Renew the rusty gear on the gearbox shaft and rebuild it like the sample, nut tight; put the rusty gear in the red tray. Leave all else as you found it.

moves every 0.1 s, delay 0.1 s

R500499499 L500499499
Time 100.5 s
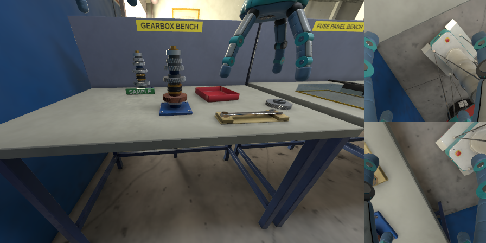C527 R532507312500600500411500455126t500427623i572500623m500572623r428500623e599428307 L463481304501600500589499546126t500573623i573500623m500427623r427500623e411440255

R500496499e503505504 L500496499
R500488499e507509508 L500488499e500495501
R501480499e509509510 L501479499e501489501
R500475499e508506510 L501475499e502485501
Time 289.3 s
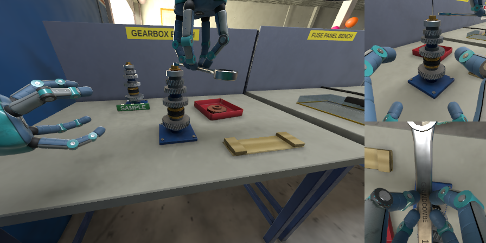C527 R506504316504600502412503548020t500483621i516500622m500517621r482500622e573464330 L451522304561500579556429456090t500552623i551500623m500449624r449500623e379523201

R507482498500506500500e509476495
R511489501500511500500e513484495
R519497504500519500500
R526501507500526500500
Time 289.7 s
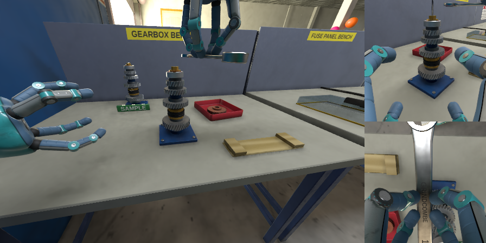C527 R510499316504600501418503558020t500483621i516500622m500517621r482500622e577457328 L451523304561500579556429456090t500552623i551500623m500449624r449500623e379523201

R531504508500531500500
R533505508500534500500
R535505509500535500500
R535507509500534500500
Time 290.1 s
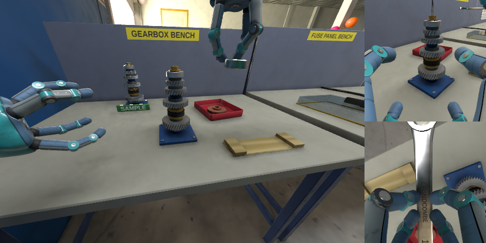C527 R523501320504600499454502589020t500483621i516500622m500517621r482500622e590457324 L451523304561500579556429456090t500552623i551500623m500449624r449500623e379523201

R534512508500533499500e535496481
R534518508500532499500e533499480
R532525508500528500500e531507481
R531532508500524500500
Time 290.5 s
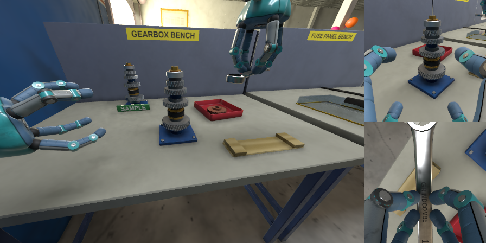C527 R539510324503600497505503600020t500483621i516500622m500517621r482500622e609458315 L451523304561500579556429456090t500552623i551500623m500449624r449500623e379523201

R529537508500521500500
R527540506501519500500
R526541506501518500500
R527542506500517500500
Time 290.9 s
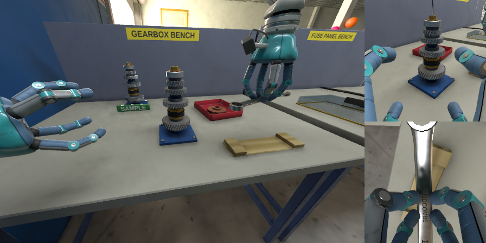C527 R550525327502600497532502595020t500483621i516500622m500517621r482500622e616460309 L451523304561500579556429456090t500552623i551500623m500449624r449500623e379523201

R526543507500517500500
R523543506500516500500
R518541504500512500500
R511539502500507499500
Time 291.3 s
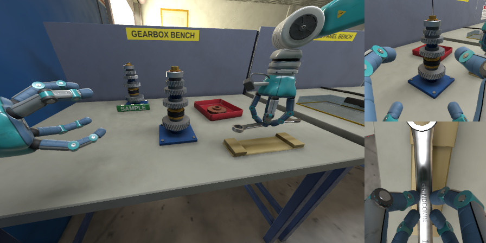C527 R561547330501600496555503584020t500483621i516500622m500517621r482500622e621466305 L451523304561500579556429456090t500552623i551500623m500449624r449500623e379523201

R505530501
R501520500501501500500
R500512499
R500508499
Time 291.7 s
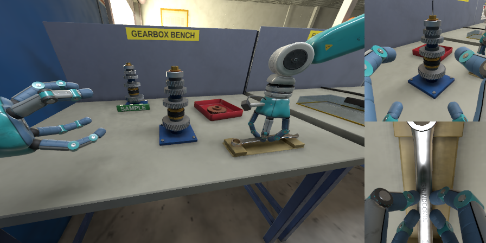C527 R562557331501600496557502582020t500483621i516500622m500517621r482500622e621470307 L451523304561500579556429456090t500552623i551500623m500449624r449500623e379523201

hold
hold
R501500499
hold
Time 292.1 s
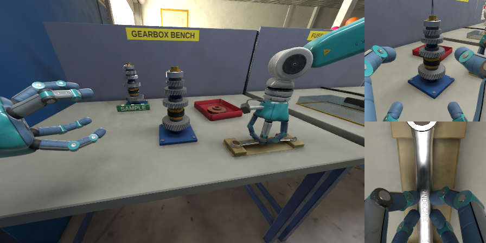C527 R562558331500600496557503582020t500483621i516500621m500517621r482500622e620472307 L451523304561500579556429456090t500552623i551500623m500449624r449500623e379523201

hold
R501499499501500499500t500512492i481500487m500480487r522500485
R501499499502500499500t500495499i502500498m500502498r500500497
R500498499502500499500t500482502i519500502m500518502r484500501
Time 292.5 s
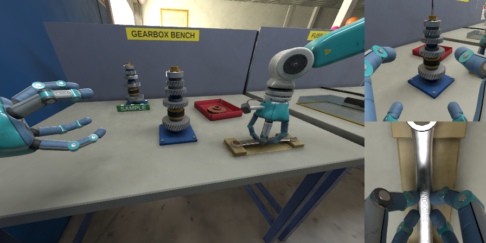C527 R562558330500600497557502582021t500482620i516500621m500517621r482500622e621471307 L451523304561500579556429456090t500552623i551500623m500449624r449500623e379523201

R500496499502500500500t500479503i523500503m500522503r480500502
R500490500502500500500t500481503i522500503m500521503r481500502
R500482500502500500500t500493501i510500501m500510501r490500501
R500470500t500499500i503500500m500503500r497500500
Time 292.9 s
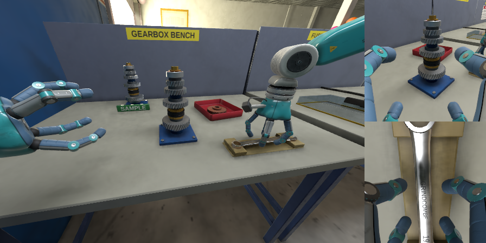C527 R562556330500600500557500582061t500462623i536500623m500537623r464500623e621470306 L451523304561500579556429456090t500552623i551500623m500449624r449500623e379523201

R500459499t500502500m500499500
R500452499i499500500r501500500
R500448499
R501451500
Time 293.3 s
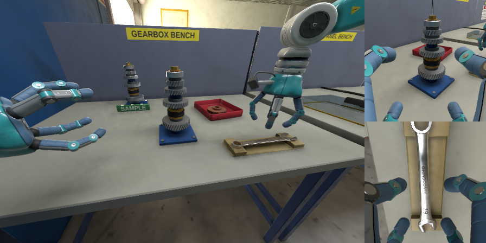C527 R562539330500600501557499582061t500463623i537500623m500537623r463500623e623463302 L451523304561500579556429456090t500552623i551500623m500449624r449500623e379523201

R500457500
R500468500
R500479499
R501489499
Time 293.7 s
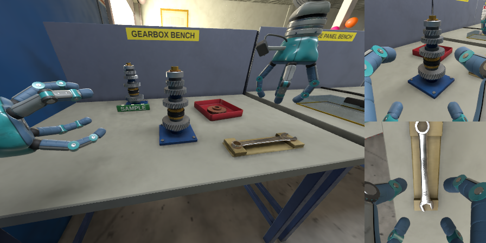C527 R562523330500600500557499582060t500463623i537500623m500537623r463500623e625456298 L451523304561500579556429456090t500552623i551500623m500449624r449500623e379523201

hold
hold
R500499500
hold
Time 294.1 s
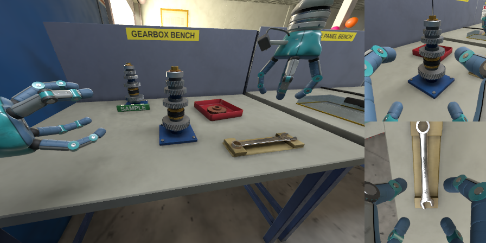C527 R562521330500600500557500582060t500463623i537500623m500537623r463500623e625455297 L451523304561500579556429456090t500552623i551500623m500449624r449500623e379523201

hold
hold
hold
hold
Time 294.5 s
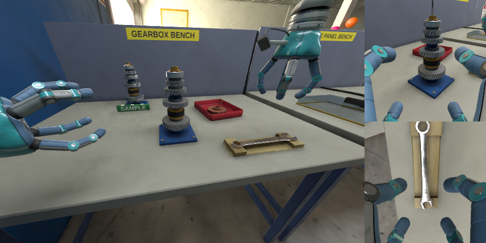C527 R562521330500600500557500582060t500463623i537500623m500537623r463500623e625455298 L451523304561500579556429456090t500552623i551500623m500449624r449500623e379523201

hold
hold
hold
hold
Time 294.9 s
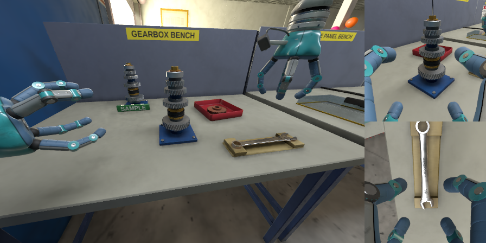C527 R562521330500600500557500582060t500463623i537500623m500537623r463500623e625455298 L451523304561500579556429456090t500552623i551500623m500449624r449500623e379523201

done
